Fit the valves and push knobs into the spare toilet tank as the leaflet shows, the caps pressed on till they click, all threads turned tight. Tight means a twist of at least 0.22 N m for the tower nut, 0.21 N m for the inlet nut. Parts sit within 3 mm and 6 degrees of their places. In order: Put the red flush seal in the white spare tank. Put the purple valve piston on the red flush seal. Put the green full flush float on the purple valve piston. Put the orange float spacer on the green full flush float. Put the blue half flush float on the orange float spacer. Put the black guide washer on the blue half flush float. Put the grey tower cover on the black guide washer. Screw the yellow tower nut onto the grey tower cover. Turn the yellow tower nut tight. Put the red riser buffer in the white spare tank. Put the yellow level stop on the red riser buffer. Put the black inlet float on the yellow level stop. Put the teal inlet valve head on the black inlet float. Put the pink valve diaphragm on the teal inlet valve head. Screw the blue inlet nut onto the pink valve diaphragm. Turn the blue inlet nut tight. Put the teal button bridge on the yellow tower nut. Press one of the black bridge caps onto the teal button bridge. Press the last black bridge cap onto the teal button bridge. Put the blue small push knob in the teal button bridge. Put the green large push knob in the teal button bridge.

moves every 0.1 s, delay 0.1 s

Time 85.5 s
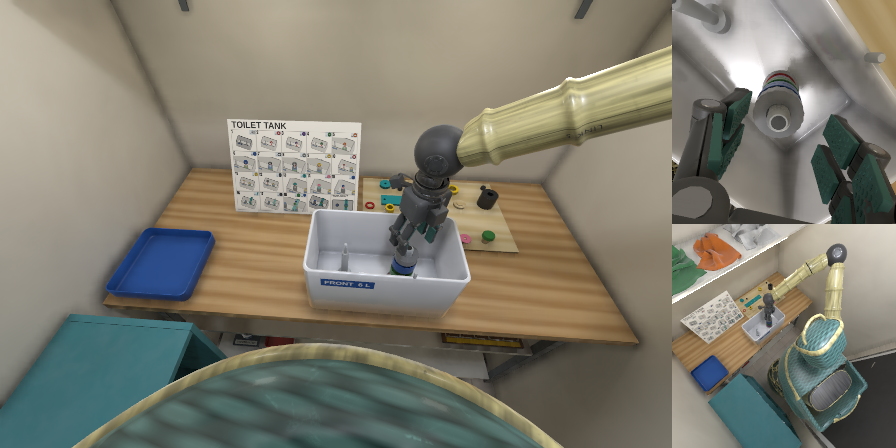C549 R547622353500600501587500549062e635502298

R531493546499482500500
R532499547499482500500
R531502546500482499500
R531504546501482499500
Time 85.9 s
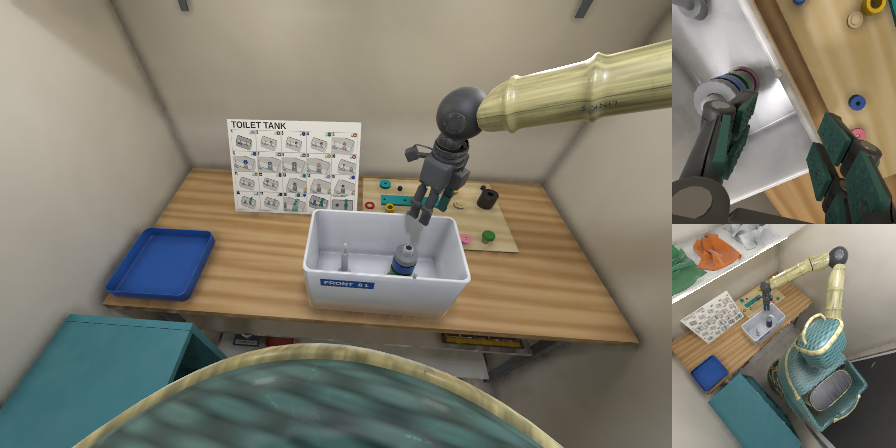C549 R560619372499600499571501571057e641512299

R531507546501482500500
R532511546501481500500
R530515546501481499500
R529517545501482499500
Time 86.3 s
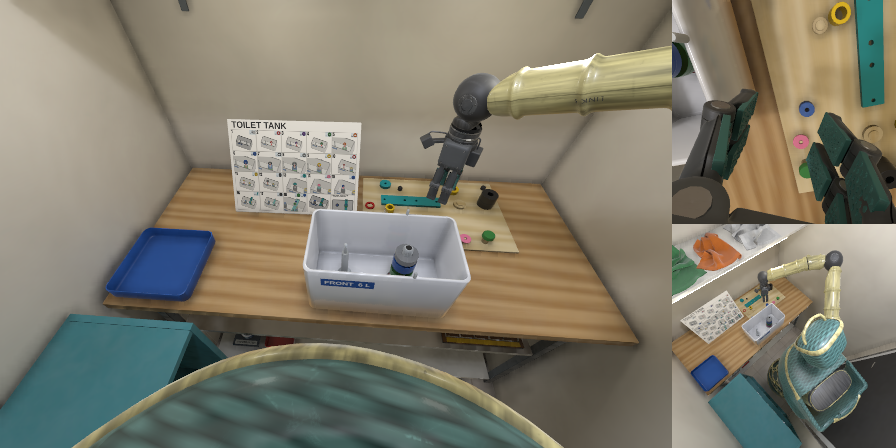C549 R573622391499600500549501587057e643523305

R528519544501482499500
R529521543501482499500
R529522543501482500500
R529522544501481500500
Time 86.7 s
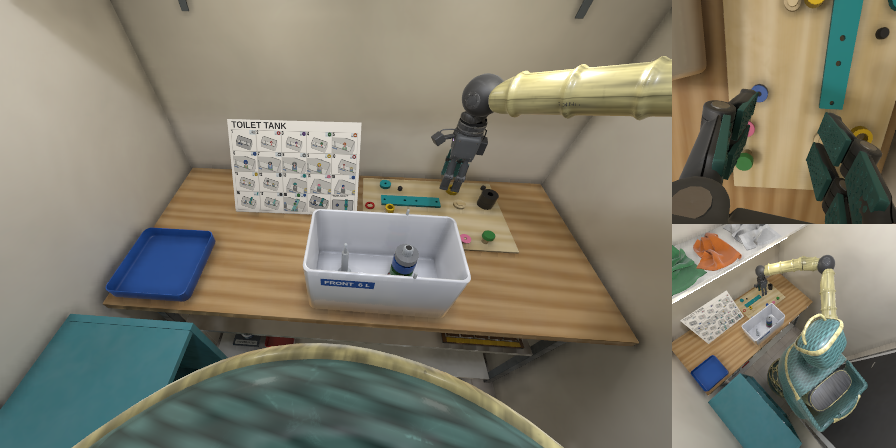C549 R584629408500600499527501596057e643532311

R528521544501481499500
R528521544501482499500
R528523543501482499500
R527526541501482499500
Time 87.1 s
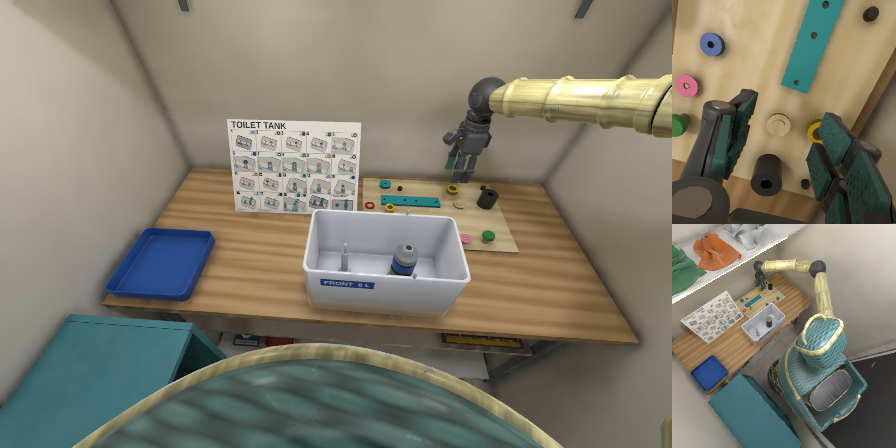C549 R598640429499600499496501600057e637549323

R522531535501485499500
R516534526501489499500
R508531516
R503524508
